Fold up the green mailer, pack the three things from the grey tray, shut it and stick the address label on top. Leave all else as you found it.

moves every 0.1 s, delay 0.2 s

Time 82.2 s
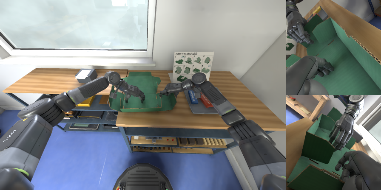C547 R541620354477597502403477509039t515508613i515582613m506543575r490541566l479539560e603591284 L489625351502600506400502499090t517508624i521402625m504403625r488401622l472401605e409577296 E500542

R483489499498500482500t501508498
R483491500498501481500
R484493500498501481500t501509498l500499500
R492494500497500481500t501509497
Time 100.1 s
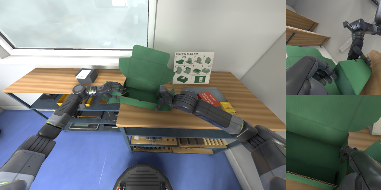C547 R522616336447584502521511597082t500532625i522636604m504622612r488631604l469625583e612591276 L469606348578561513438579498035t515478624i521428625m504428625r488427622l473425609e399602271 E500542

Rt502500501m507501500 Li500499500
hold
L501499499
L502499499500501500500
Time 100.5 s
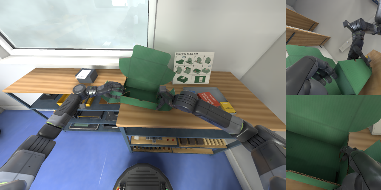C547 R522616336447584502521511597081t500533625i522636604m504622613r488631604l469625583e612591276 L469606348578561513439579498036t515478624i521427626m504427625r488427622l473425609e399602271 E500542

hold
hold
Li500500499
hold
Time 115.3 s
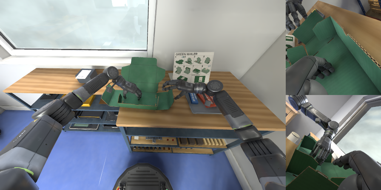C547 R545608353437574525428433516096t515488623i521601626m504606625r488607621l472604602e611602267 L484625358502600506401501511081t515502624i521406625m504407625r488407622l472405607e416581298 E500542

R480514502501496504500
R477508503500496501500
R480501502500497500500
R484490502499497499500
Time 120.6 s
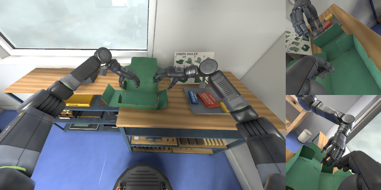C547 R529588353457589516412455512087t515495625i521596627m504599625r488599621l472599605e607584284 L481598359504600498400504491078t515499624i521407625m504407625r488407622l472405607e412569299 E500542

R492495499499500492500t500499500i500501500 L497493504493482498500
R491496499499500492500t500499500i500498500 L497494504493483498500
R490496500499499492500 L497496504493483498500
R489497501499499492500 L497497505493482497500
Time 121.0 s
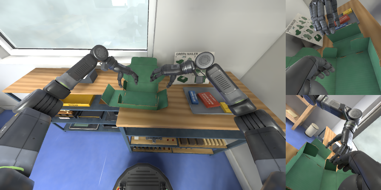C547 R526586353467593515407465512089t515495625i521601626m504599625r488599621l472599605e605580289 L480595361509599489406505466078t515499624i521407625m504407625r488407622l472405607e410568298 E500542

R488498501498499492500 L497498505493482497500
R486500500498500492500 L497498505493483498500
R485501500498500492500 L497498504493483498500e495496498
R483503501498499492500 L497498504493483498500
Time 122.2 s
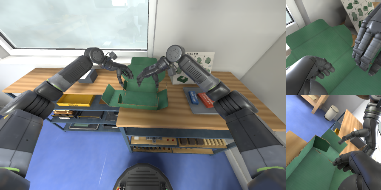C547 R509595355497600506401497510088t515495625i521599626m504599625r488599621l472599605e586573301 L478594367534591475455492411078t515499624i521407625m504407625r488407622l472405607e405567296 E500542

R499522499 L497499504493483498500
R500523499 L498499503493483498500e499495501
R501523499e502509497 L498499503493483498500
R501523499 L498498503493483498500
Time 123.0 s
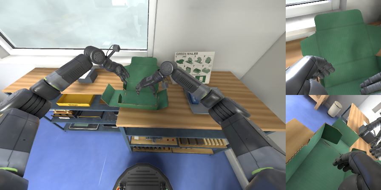C548 R508614355499600505401498510088t515495625i521599626m504599625r488599621l472599605e586581299 L476593371553582479502474403078t515499624i521407625m504407625r488407622l472405607e404565295 E500542

R500521499 L500499500498496500500
R500519499
R500515499
R501512499
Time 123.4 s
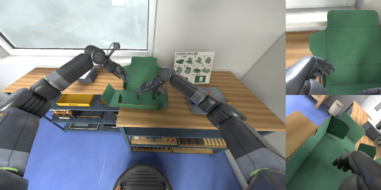C548 R508623355499600505401498510088t515495625i521599626m504599625r488599621l472599605e585585297 L476593372556581481514468406078t515499624i521407625m504407625r488407622l472405607e405564296 E500542

R502515498
R503516499t500503500
hold
R504515499t501505501m501502501 L501500501
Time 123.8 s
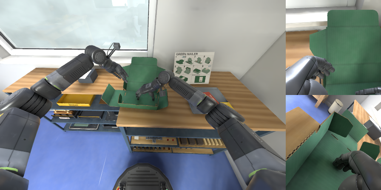C547 R507625356499600507401498510091t515492624i521599626m503597625r488599621l472599605e584586298 L476593372556581481514469406078t515499624i521407625m504407625r488407622l472405607e405565297 E500542

Rt500506501
Rt500507502m501503501
Rt500508502i500499499
hold
Rt500509502 L502499502
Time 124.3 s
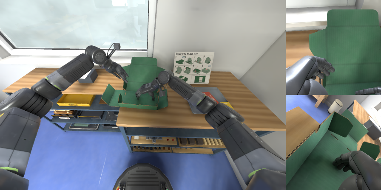C547 R507625356499600506401498510091t515492624i521599625m504597625r488599621l472599605e584586298 L476593372556581481514468406078t515499624i521407625m504407625r488407622l472405607e405565297 E500542

Rm500503501
Rt500510502i500501501m500504502
hold
Rt500510502 L500499500
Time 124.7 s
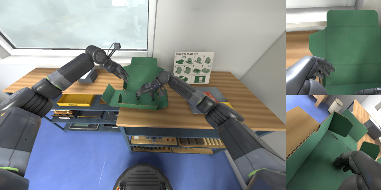C547 R507625356499600507401498511090t515493624i521598625m504598625r488599621l472599605e584586298 L476593373556581481514469406078t515499624i521407625m504407625r488407622l472405607e405565297 E500542

hold
Rt500510502 Lt500502500i500498499
Lt500510500i500488497m500493499r500497499l500499500
Rt500511502 Lt500523494i500479492m500485496r500488497l499493497
Rt500511501 Lt501529487i500471486m500474490r500475491l498483490
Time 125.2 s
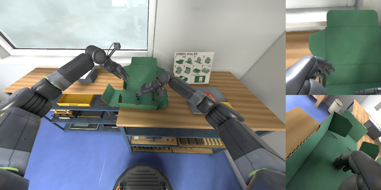C547 R507625356499600507401498510090t515494624i521599626m504599626r488599621l472599605e584586298 L476593373556581481514469406080t515500624i521405625m504406625r488406622l472405607e405564297 E500542

R502516498 Lt501526484i499479488m500475488r500472488l498475482
Rm499503500 Lt500516487i500484489m500478487r500475486l498477480
Rt499512501
hold
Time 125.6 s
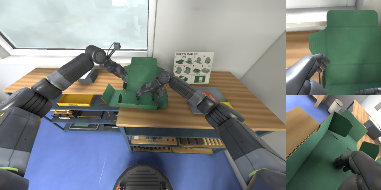C547 R507625356499600507401498510090t515494624i521599626m504599626r488599621l472599605e584586298 L476593373556581481514469406096t516532611i521376611m504379615r488380612l471386595e405564297 E500542

Lt500501499
L500508501r500499499l499497496
Rt500513502 L500523501l499497496
Ri500499499m500502501 L499532501
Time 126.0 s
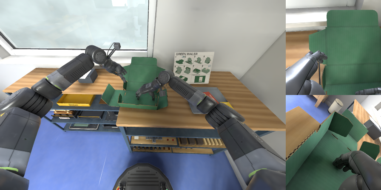C547 R507625356499600507401498510090t515494624i521599626m504599625r488599621l472599605e584586298 L476593373556581481514469406096t515536607i521370607m504370608r487370605l470378587e405565297 E500542

L499529501l499497496
Rm500501501 L499521498
Rt500514502 L499514492501500500500e492504493
L499508487502500500500
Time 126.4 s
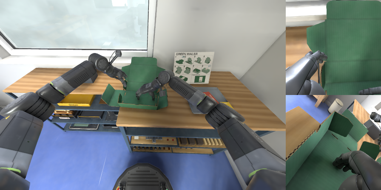C547 R507625356499600507401498510090t515494624i521598625m504599625r488599621l472599605e584586298 L476604373556581481513469406096t515536606i521370607m504370608r487369604l470377586e405570296 E500542

Rt500514503i500501501 L499503486503500500500
L499501486504500501500
Rt500515503 L499500485505501501500i499501501
L499501483506501501500i498501501
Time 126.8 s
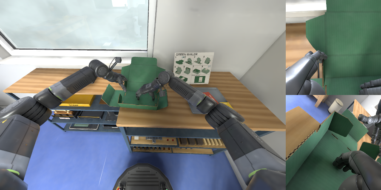C547 R507625357499600507401498510090t515494624i521599625m504599625r488599621l472599605e584586298 L475607368556581484514472405096t515536606i522369606m504369608r487369604l470377586e400572292 E500542

Rt500509502m500500501 L498502480507500501500
Rt500508501i500498500m500498500 L498502484506500501500i498502501
Rt500511502i500496501m500497501 L499501491
Ri500495501m500497501 L501500498i498502501m501501501
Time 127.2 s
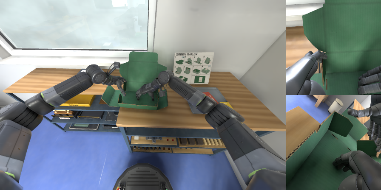C547 R507625356499600507401498510090t515494625i521599626m504599625r488599621l472599605e584586298 L474608361554584492514482403096t515536606i522369606m504369608r487369604l470377586e393573286 E500542

Ri500496501
Rt500511502 Li498501501m501502501
hold
Lm501502501
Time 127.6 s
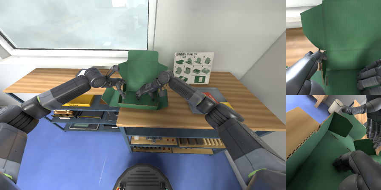C547 R507625356499600507401498510089t515493624i521597626m504597625r488599621l472599605e584586298 L474608360554584493513483402096t515536606i522371607m504369608r487369604l470377586e393573286 E500542

L501501501
Li498500500
hold
Li497500500
hold
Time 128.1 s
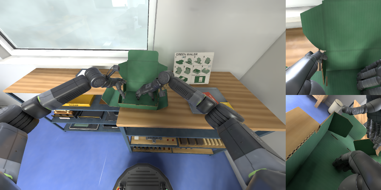C547 R507625356499600507401498510089t515493624i521597626m504597625r488599621l472599605e584586298 L474608360554584493513484402096t515536606i521370607m503369608r487369604l470377586e393573286 E500542

Lm502502501
L500502499
L499504492503500500500
L498507483506500500500
L498509479506500501500i497501500
L498510481506500501500
L499510485505500500500m502503502
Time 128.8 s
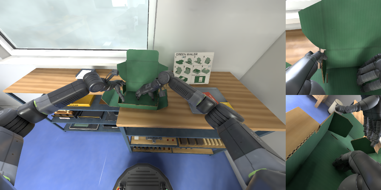C547 R507625356499600507401498510089t515493624i521597626m504597625r488599621l472599605e584586298 L473610354553585499513491401096t515536606i521370607m504369608r487369604l470377586e389575281 E500542

L500509489504500500500i497500499
L500509493505500501500
L500508496505500501500m502504502e496503494
L500505498503500500500e497501496
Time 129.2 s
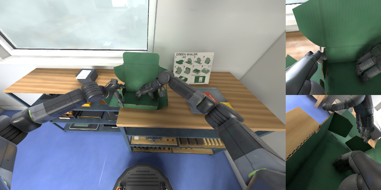C547 R507625356499600507401498510089t515493624i521597626m504597625r488599621l472599605e584586298 L473614350552585506513499401096t515536606i521371607m504368608r487369604l470377585e386578276 E500542

Lm502505502e499500499
hold
hold
Ri500498500 Lt488492507
Lt489482512
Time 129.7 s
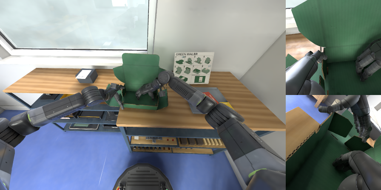C547 R507625356499600507401498510089t515493624i521597626m504597625r488599621l472599605e584586298 L473615349552585509513502401096t515536606i522371607m504369608r487369604l470377585e386578275 E500542

Lt489480512
Rt501510502 Lt491480509
Lt490477506
Rt501509501m500499500 Lt491473504
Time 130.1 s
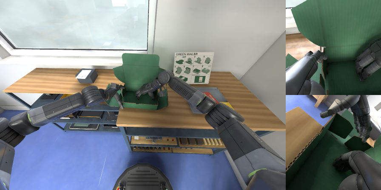C547 R507625356499600507401498510089t515493624i521597626m504597625r488599621l472599605e584586298 L473615349552585508513502401096t502517619i522371607m504369608r487369604l470376585e386578276 E500542

Lt494473502
Ri500499500 Lt500485501
Rt501508502 Lt503497501i496499500
Rt501507501m501500500 Lt505497502i495499499m504505503
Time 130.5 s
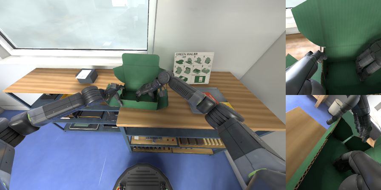C547 R507625356499600507401498510090t514492624i520598626m503598625r488599621l472599605e584586298 L473615349552585508513502401096t493494622i522371607m504369608r487369604l470376585e386578276 E500542

Rt501506501i501499500
Rt501505501m501500501 Lt501498501l500499499
Ri501500500 Lt499499500
R503509499m500501501 L501502501i495498498m504504502
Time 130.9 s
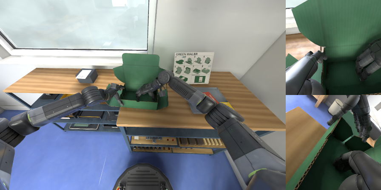C547 R507625356499600506401498510090t514492623i521598625m504598625r488599621l472599605e584586298 L473615349552585509513503401096t498492624i522371607m504370608r487369604l470376585e386578275 E500542

R503498498t500505501 L501503501t497496500
R503486498 Lt498491500
R501475499t501502500
R500475499t500499500i500501500
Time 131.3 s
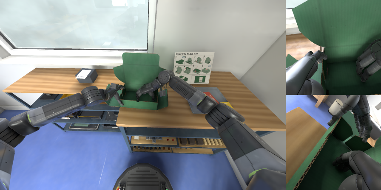C547 R508623355499600505401499510087t515496624i521598625m504599625r488599621l472599605e585585298 L473615349552585509513503401096t495490624i522370606m504369608r487369604l469375584e385578274 E500542

R500486498
hold
hold
hold
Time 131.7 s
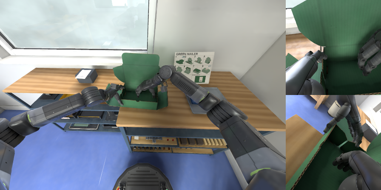C547 R508617355499600505401498510088t515495624i521599625m504599625r488599621l472599605e585583299 L473615349552585509513503401096t495488624i522370606m504369607r487369604l469375584e386578274 E500542

hold
hold
R501500498
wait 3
R501478499t500505500i500494500m500495500r500494500l501497501
R502456498t500511500i500488500m500489500r500489500l501493503e503477508
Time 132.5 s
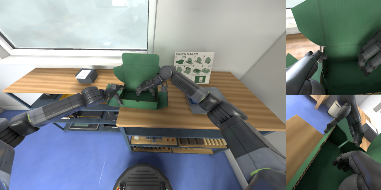C547 R508617355499600505401498510088t515495624i521599625m504599625r488599621l472599605e585583298 L473615349552585509513503401096t495487624i522370606m504369607r487369604l469375584e385578274 E500542

R504444498t500511500i500488500m500488500r500488500l501493503
R508447497500501502500t500511500i500488500m500488500r500488500l500493503
R520453496502501506500t500511500i500488500m500488500r500488500l500489502
R535461495503501509500t500511500i500488500m500488500r500488500l500489501
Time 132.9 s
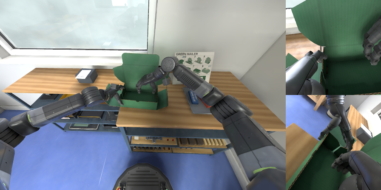C547 R509600354498600506401498510067t515505625i521587625m504588626r488588621l473593608e587574301 L473615349552585509513503401096t495487624i522370606m504369607r487369604l469375584e386578274 E500542

R547472494503502511500t500510500i500495500m500495500r500495500l500489500
R551480494504502513500t500508500i500495500m500494500r500495500l500492499
R550488494504503515500t500502500l500497500
R545496494504503517500t500499500i500499500m500499500l500497500e536516465
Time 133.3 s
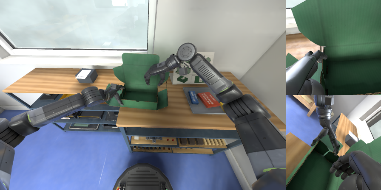C547 R523585353485598510402484512043t515518625i521575625m504576626r488576622l473579610e602574293 L473615349552585509513503401096t495487624i522370606m504369607r487369604l469375584e385578274 E500542

R539503495504503518500t500505499i500496499m500498499l500499500e531519465
R533508496504503518500t500502500i500499500m500499500e523521466
R528512497503503518500t500503500i500498500m500498500
R526514497503503519500t500499500i500501500m501500500
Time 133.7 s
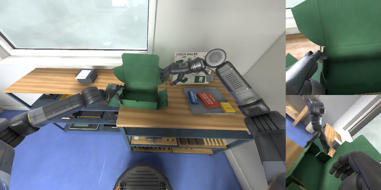C547 R540584351463591518409460514036t515521624i521571625m504573625r488574622l473575609e615582279 L473615349552585509513503401096t494487623i522370606m504369607r487369604l469375584e385578275 E500542

R523517497503503518500i500501500
R520520497503503518500
R516524498503502518500
R512530498504501518500m499500500
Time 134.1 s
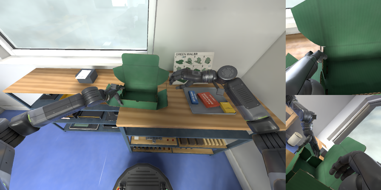C547 R549590350441577524424437516035t515521624i521572625m505572625r488573622l473575609e618592267 L473615349552585509513503401096t494487623i522370606m504369607r487369604l469375584e385578275 E500542

R504537499504500518500
R495541500504498517500e474532494
R479530501502496513500
R467513503501494507500
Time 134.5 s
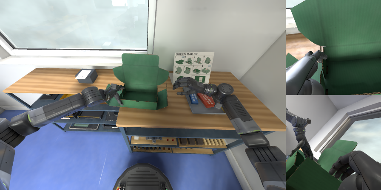C547 R552605350422555528445417512036t515521624i521572625m504572625r488573622l473575609e610606262 L473615349552585509513503401096t494487623i522370606m504369607r487369604l469375584e385578275 E500542

R464501504501493503500
R469498503500494500500
R473497502500496498500
R476496502500497496500
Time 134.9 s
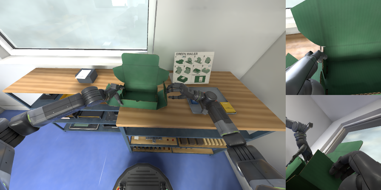C547 R540608351416549523451413507036t515521624i521572625m504572625r488573622l473575609e601610267 L473615349552585509513503401096t494487623i522370606m504369607r487369604l469375584e385578275 E500542

R478496502499498494500
R480497502499500493500e502493507
R483498501499500493500
R488498500500500493500
